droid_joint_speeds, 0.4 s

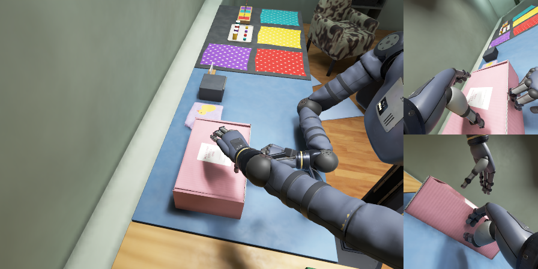R joints 38 -1 -86 101 -42 -96 79, 472 120 870, 67 0 -74, 74 0 67, 20, tips 15 29 125, 23 64 125, 6 64 125, -10 41 66, -21 39 59. L joints 115 55 -131 105 -20 14 113, 564 148 979, 22 -34 -91, -49 77 -41, 96, tips 12 16 121, 24 -107 124, 4 -106 126, -13 -107 122, -28 -102 104. Torso joints 657. Base. Camera 551 648 1588, 14 -66 -73, -98 -19 -1

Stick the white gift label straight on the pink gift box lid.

[0.03, -0.01, 0.04, -0.07, 0.03, 0.07, 0.01, 0.80, 0.000, 0.000, 0.000, 0.000, 0.000, 0.000, 0.000, 0.000, 0.000, 0.000, 0.000, 0.000, 0.000, 0.000, 0.000, 0.20, 0.37, -0.06, -0.01, -0.16, 0.39, 0.02, 0.00, 0.002, -0.003, 0.002, -0.003, 0.002, 0.001, 0.000, 0.000, 0.000, 0.000, 0.000, 0.000, 0.000, 0.000, 0.000, 0.000, 0.000, 0.000, 0.000]
